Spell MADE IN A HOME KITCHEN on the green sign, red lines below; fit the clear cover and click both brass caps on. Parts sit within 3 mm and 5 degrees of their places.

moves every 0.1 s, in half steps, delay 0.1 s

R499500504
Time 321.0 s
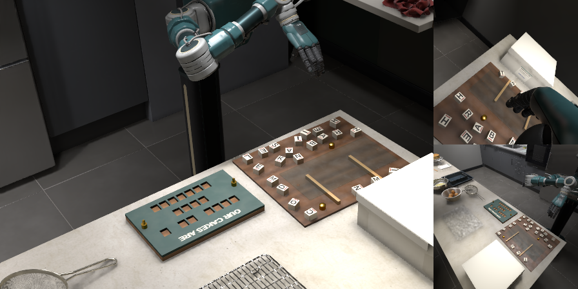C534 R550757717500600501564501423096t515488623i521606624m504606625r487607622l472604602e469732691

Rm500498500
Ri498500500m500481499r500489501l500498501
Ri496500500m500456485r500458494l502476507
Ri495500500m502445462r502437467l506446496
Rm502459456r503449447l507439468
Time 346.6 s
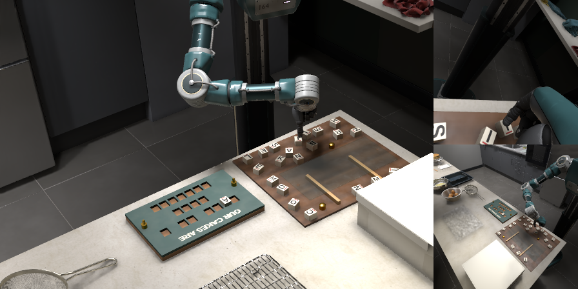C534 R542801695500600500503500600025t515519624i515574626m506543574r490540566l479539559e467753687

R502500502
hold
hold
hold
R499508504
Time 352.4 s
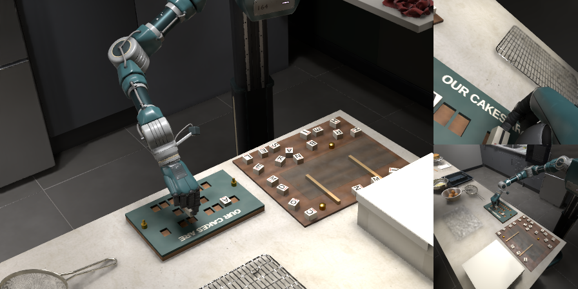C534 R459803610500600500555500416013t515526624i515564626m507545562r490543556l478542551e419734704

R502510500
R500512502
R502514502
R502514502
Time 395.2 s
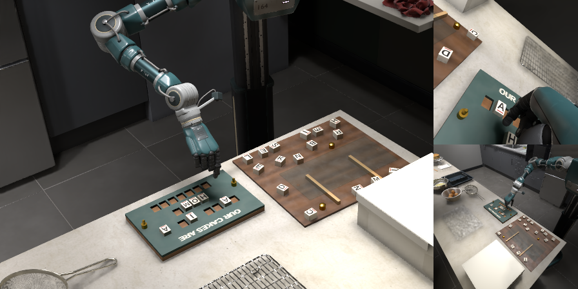C534 R475796645499600499548500412025t515519624i515574625m507544574r490540566l478539559e405720718

R577500587500506498500
R575500587500506500500
R575500585502506500500
R575502585500506500500
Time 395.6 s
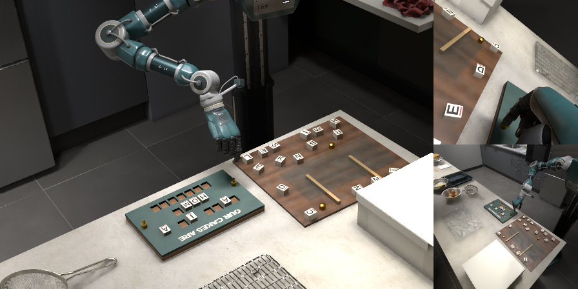C534 R492796664500600499544499410025t515519624i515574625m507544574r490540566l478539559e409734724

R575504583500506500500
R568514578500506500500e545576528
R559522567
R542528546500502502500
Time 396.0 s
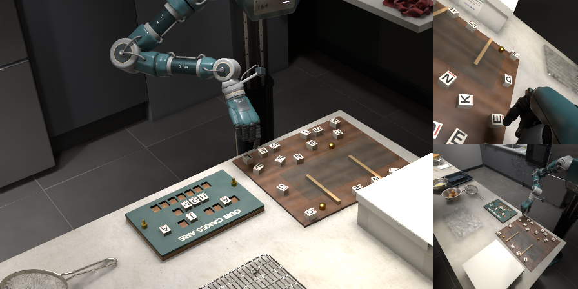C534 R505797678500600499540499408025t515519624i515574625m507544574r490540566l478539559e416747729

R524526528
R510518514
hold
hold
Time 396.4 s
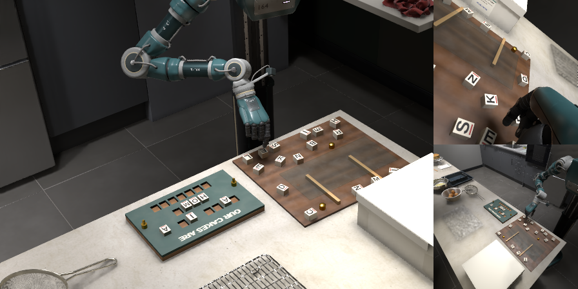C534 R510802685499600499539500408025t515519624i515574625m507544574r490540566l478539559e422754733

hold
hold
R506508499
R508516499
R510528497500502498500
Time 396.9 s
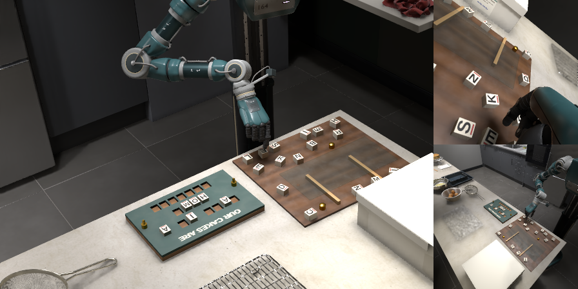C534 R511804684499600499539500408025t515519624i515574625m507544574r490540566l478539559e423755733

R510534499
R506532501
R504522503
R502512500
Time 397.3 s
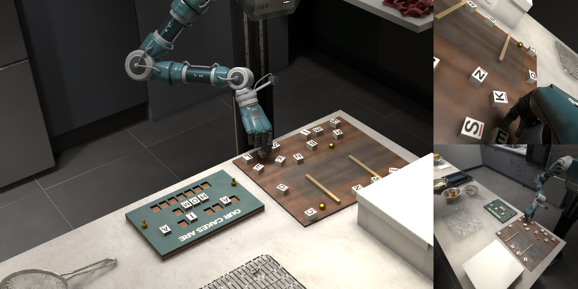C534 R512810684500600500539500408025t515519624i515574625m507544574r490540566l478539559e424757735

hold
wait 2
R500500502t500505500i500495500
hold
R502502502i500495500
